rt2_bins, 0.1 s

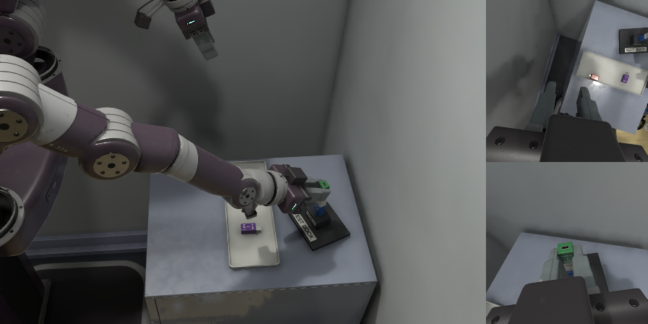R 652 -18 131, 80 32 -50, 38 -93 0, 19. L 430 210 340, 34 10 -93, 14 -99 -5, 32. Base. Camera 438 -692 1006, 5 66 -75, 100 -6 1

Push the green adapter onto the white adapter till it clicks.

0 128 128 128 128 128 128 162 128 128 128 128 128 128 167 128 128 128
